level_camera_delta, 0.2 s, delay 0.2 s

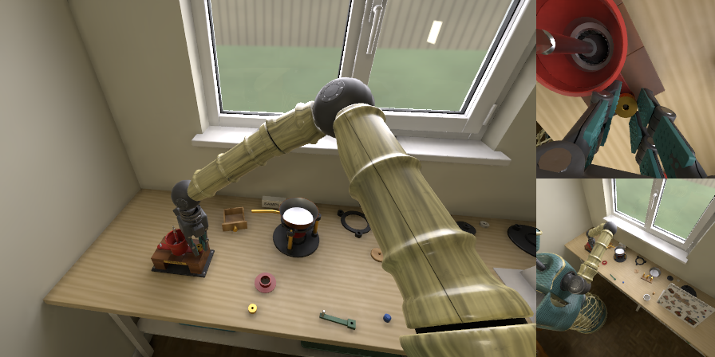R -242 684 543, -3 100 1, 80 2 60, 22. Base. Camera 786, 0 59 81, 100 0 0

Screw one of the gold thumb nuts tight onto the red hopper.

R501499500496601502491 B500500500
